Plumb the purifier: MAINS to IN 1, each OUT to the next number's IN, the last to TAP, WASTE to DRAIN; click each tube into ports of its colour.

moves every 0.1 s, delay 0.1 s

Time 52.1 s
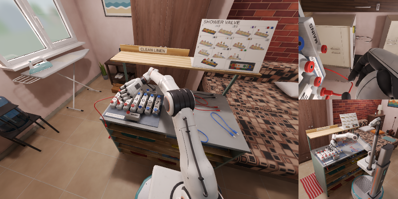C544 R453633398420558518470488405016t524540655i524593656m509562605r486558593l470555585e533571320 E514543

R503497498
hold
hold
B498500500
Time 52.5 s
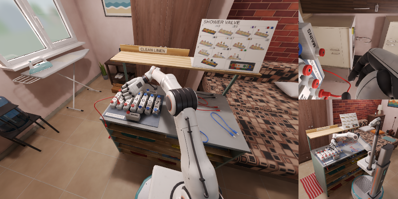C544 R454632397421558518470488405016t524540655i524593656m509562605r486558593l470555585e533571320 E514543

B489500500
B475501500
B460501500
B449502500
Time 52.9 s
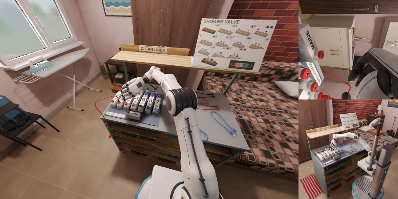C544 R454633397421558517470487405016t524540655i524593656m509562605r486558593l470555585e532571317 E514543

B443502500
B443502500
B448501501
B458501501
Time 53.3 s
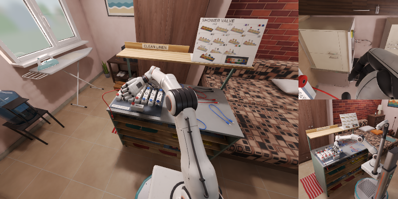C544 R454632397421558518470488405016t524540655i524593656m509562605r486558593l470555585e532571318 E514543

B471501500
B486500500
hold
hold
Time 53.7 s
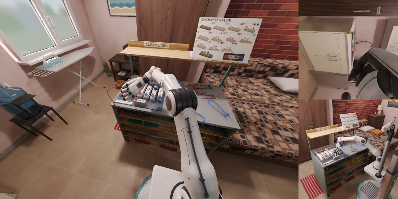C544 R454632398421558518470488405016t524540655i524593656m509562605r486558593l470555585e533571321 E514543

hold
hold
hold
hold
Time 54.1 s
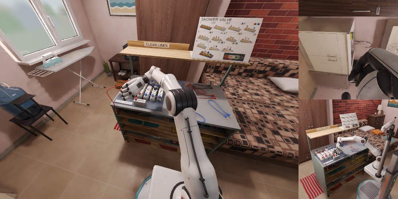C544 R454632397421558517470488405016t524540655i524593656m509562605r486558593l470555585e533571320 E514543

hold
R497502489503496497500
R492505478506492494500
R487507469508487491500
